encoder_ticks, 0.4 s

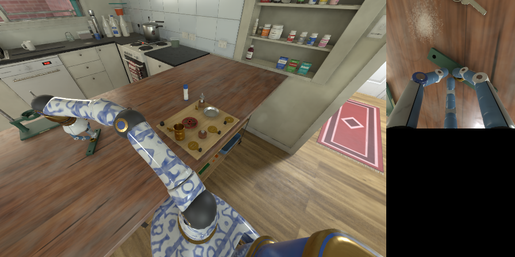R joints 4 56 52 50 -56 81 -112, 698 135 39, 25 -15 -96, -81 51 -29, 12, tips 0 -14 147, 11 7 146, -13 7 147. Torso joints 419. Base. Head -46 46. Camera -4 93 555, 48 -50 -72, -72 -69 0
2089,2682,2644,2619,1407,2971,772,12,0,-14,147,11,7,146,-13,7,147,419,0,0,2048,1522,2568

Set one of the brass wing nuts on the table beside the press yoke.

2070,2675,2643,2564,1416,3012,742,40,0,-28,147,25,14,147,-24,14,146,420,0,0,2048,1524,2568
